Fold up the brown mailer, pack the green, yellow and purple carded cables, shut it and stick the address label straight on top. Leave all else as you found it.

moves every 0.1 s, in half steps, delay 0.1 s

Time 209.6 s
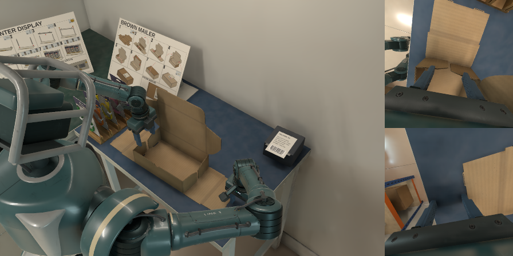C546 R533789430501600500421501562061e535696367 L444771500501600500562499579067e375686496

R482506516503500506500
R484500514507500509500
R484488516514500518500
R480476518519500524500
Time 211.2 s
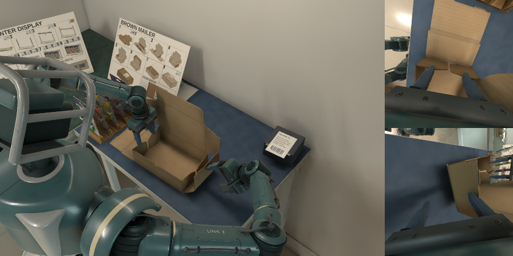C546 R509770449444570544445428543090e535704356 L444771500501600500562499579067e375686496

hold
hold
hold
R474502531502498502500
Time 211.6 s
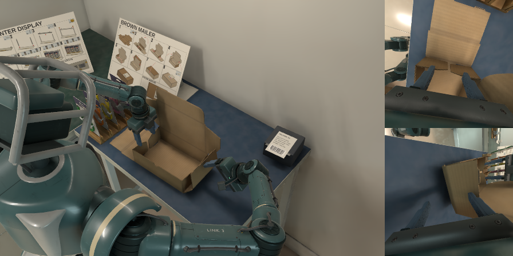C546 R509769449443569544445428543090e535704356 L444771500501600500562499579067e375686496

R447502556504496504494
R441504559502496502500
R446510546496498498482
R451512541491500489500
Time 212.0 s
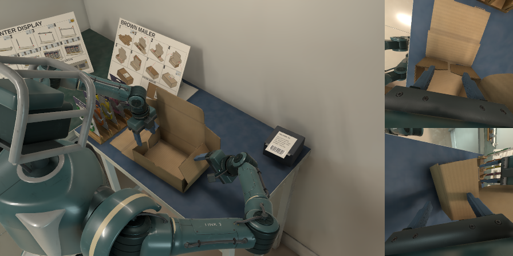C546 R499769459441567544446426540080e533707363 L444771500501600500562499579067e375686496

R454514535486500482486e491472559
R465514524479500475500e492450564
R481514510474500467497e490440565
R491514505470500462500
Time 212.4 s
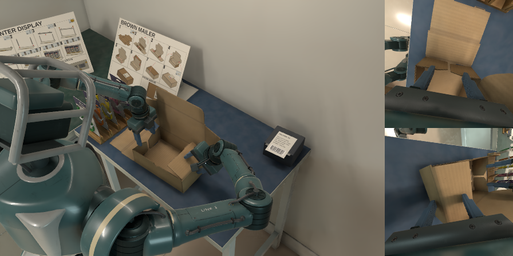C546 R490771465452580536436440548061e531701376 L444771500501600500562499579067e375686496

R494516503472500462500
R498524504479502459500
R501530506485504458492
R505534505491506457500
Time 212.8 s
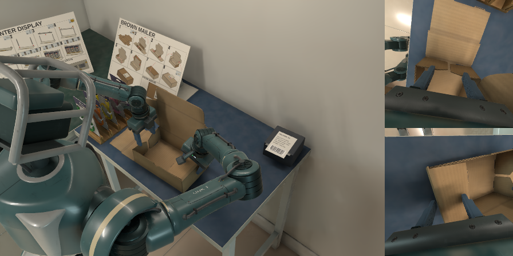C546 R489775466479595521423471557056e526690390 L444771500501600500562499579067e375686496

R510540503495506455486
R514542502499504460500
R516542502504502466483
R519536494507500479500e493516505
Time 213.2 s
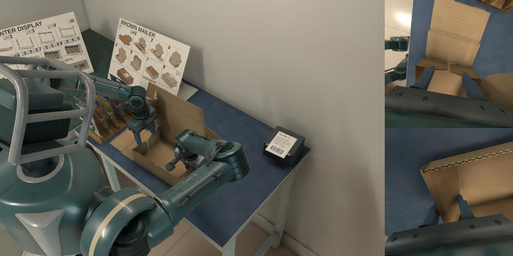C546 R492782466511597520420497560036e518686401 L444771500501600500562499579067e375686496

R519526490509500489490e510524487
R519518490505500495486e514520482
R519518492498500498490e507512491
R517516494496500498490
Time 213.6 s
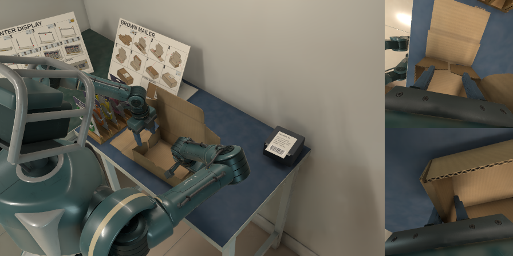C546 R493784466517595527420498560024e518689400 L444771500501600500562499579067e375686496

R515516494495500495490
R515516494495500495490
R515516494495500495490
hold
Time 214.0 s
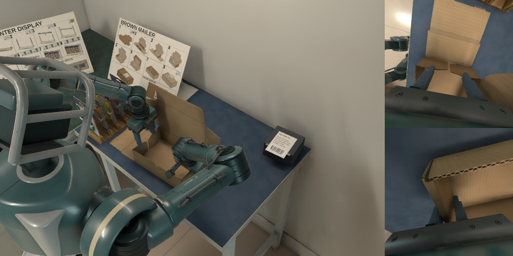C546 R494784466516595527420497560022e519689400 L444771500501600500562499579067e375686496

hold
hold
hold
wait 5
R513510493
